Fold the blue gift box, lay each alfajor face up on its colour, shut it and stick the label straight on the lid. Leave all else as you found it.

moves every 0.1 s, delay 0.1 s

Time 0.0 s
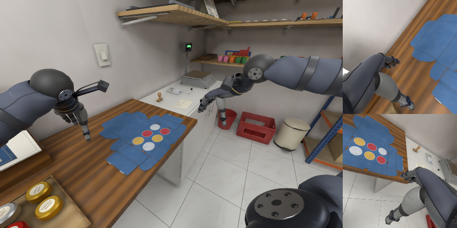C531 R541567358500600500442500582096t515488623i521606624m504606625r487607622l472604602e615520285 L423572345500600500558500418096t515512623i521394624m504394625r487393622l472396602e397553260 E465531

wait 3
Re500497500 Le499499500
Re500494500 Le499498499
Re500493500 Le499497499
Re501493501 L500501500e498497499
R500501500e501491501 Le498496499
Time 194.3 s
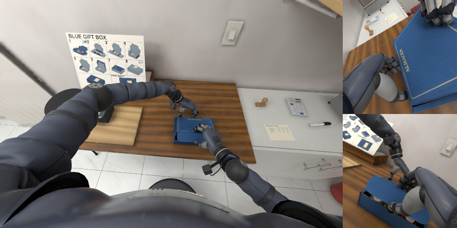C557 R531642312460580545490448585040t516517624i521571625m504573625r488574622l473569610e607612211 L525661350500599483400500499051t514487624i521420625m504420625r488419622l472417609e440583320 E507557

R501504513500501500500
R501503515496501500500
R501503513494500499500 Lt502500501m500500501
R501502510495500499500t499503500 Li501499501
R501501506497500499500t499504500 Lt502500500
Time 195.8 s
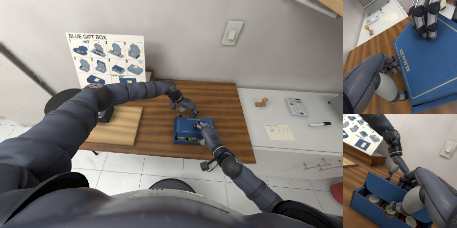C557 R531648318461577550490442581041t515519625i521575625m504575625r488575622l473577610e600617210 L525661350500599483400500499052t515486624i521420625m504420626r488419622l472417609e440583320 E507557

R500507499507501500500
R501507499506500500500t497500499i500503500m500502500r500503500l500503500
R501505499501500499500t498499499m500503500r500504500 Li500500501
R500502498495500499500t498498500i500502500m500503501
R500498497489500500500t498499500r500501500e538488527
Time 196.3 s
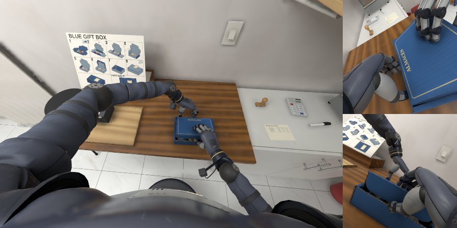C557 R531650317462574555490437577045t515518624i521578625m504578625r488579622l473580610e595618205 L525660350500599483400500499052t515487624i521419626m504420626r488419622l472417609e441583321 E507557

R500497496484500500500t498499500r500499500
R500498495481500499500m500499500
R499500493480500499500t499499500i500502500m499500500r500501499l500503500
R499501492480500499500t500499500 Li500499499
R498502493482500499500i500502500m500499499 Lt501499500
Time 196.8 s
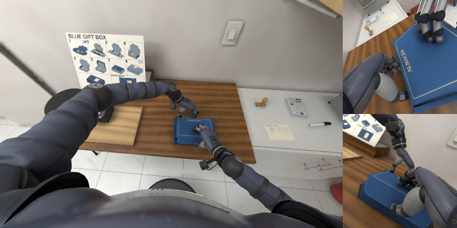C557 R531650313463587533490461591050t513515624i521578625m504582626r488581622l473581610e611611221 L525661350500599483400500499052t516487624i521420626m504420626r488419622l472417609e440582320 E507557

R499504494485499498500t501499500r500499500 L500500499
R499506496487499498500t502499500m501497499 Lt500499501
R499507497490500499500r500497500
R499507499493500500500m500500501
R500508499495500500500 Lt500499500
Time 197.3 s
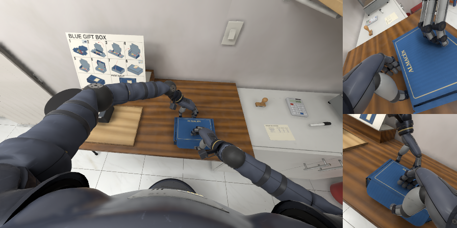C557 R530652310465593509489486598052t515513624i521580625m504580625r488583621l473583610e615609232 L525661349500599483400500499052t516487625i521420625m504420626r488419622l472417609e440583320 E507557

R500508498496500500500r499496501
R500509498496500500500 Lt500500499
Rr499495501 Lt500500499
Li501499501
Rr499494502
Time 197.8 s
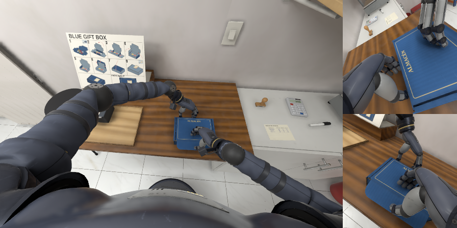C557 R531653311465594506488489599052t515513624i521580625m504580625r488583621l473583610e615609234 L525661350500599483400500499052t515486624i521419625m504420626r488419622l472417609e440583321 E507557

Rm500501500 Li501500501
hold
R500509497497500501500t500501500m500499499r499494501l500498500
R500508496501500501500t500505500i500498500m500498500r499496500
R500506495506500502500t500511499i500494500m500496500 Li500500499
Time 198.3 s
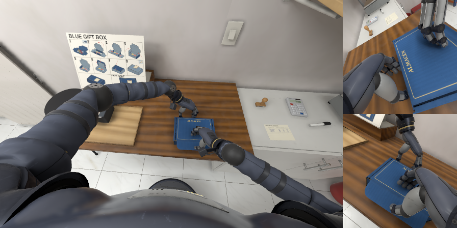C557 R531653310466594509488486598050t515515624i521580625m504580625r488583622l473581610e615609232 L525661350500599483400500499051t515486624i521420626m504420626r488419622l472417609e440583320 E507557

R501502493512500503500t501517497i500491499m500495499r499496500
R501497492516500503500t501510499r500494500l500498500
R501491494517500503500t500493501i500502500m500500501r500495500
R501487497515500503500t499490502i500503501m500500501r500495500l500497500e494500473
R500485500510500501500r500496500e498498487
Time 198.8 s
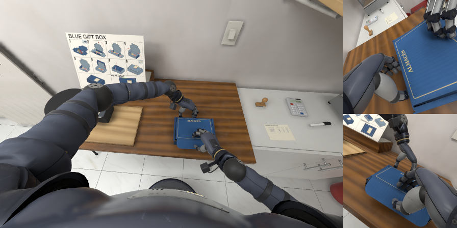C557 R531650308462587530489463592037t516523624i521574625m504576625r488578622l473579610e613610219 L525660350500599483400500499051t515486624i521420625m504420626r488419622l472417609e440583321 E507557

R500484503e503497501
R500484506499500500500r500499500e507496511
R500486506496500500500r500501500
R500488504496500500500
R500491503
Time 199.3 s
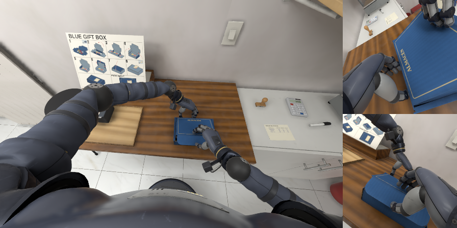C557 R531643310462587532489461591042t515518624i521575625m504575625r488575622l473577610e614608220 L525661349500599483400500499051t515486624i521420625m504420626r488419622l472417609e440583320 E507557

R500496501499500500500
R500499500
hold
hold
R500501500503500500500
R500503500506500501500
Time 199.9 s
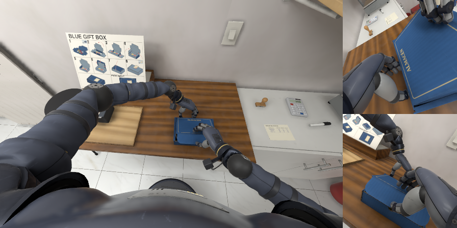C557 R531641311462587532489462592042t515518624i521575625m504575625r487576622l473577610e615608222 L525661349500599483400500499051t515486624i521420625m504420626r488419622l472417609e440583320 E507557

R500506502509500501500
R501507504510500501500t500501500
R501506507508500501500
R500506510
R500505514497500500500
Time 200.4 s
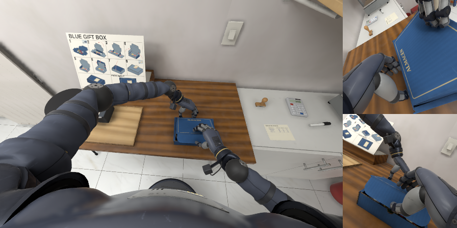C557 R531643313460581543490450586043t516517624i521575625m504575625r487576622l473577610e611611215 L525661350500599483400500499051t515486624i521420625m504420626r488419622l472417609e440583321 E507557

R500503515493500499500t499503500
R501503513492500498500t499504500
R501502509493500499500t499505500
R500501505496500499500t498506500 Li500500501
hold
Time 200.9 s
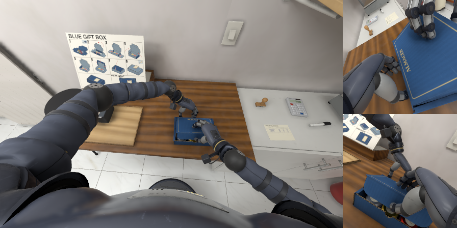C557 R531645318461585535489459590045t516515625i521575625m504575625r487576622l473577610e613610226 L525661350500599483400500499051t515486624i521420625m504420626r488419622l472417609e440583320 E507557

Rt498507499
R500501501500500500500t498507499 Lt500501501
Rt498508499
R501503502501500500500
R501505503502500500500
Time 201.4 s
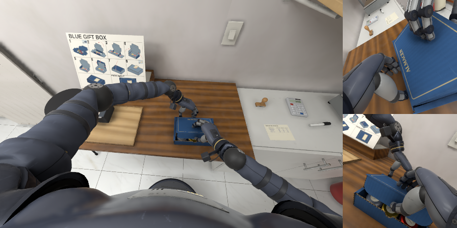C557 R531645318462586533489460591042t515518625i521575625m504575625r487576622l473577610e613610227 L525661350500599483400500499052t515487625i520420626m504420626r488419622l472417609e440583321 E507557

R500507502503500500500 Li501500500
R500508501505500500500 Lt501500499i501500499
R500508501505500500500 Li502500499
R501508500504500499500
R500508500e495503494
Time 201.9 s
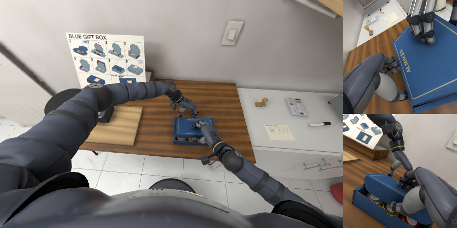C557 R531648319461584538489455588042t515518625i521575625m504575625r487576622l473577610e611612223 L525661350500599483400500499052t515487624i521420625m504420626r488419622l472417609e440583321 E507557

R500507500t498506499e497502497
R501506501499500500500e500501502 Li501500500
R501505501497500500500e503499507
R501504502e503498507
Rm499498500e502499504
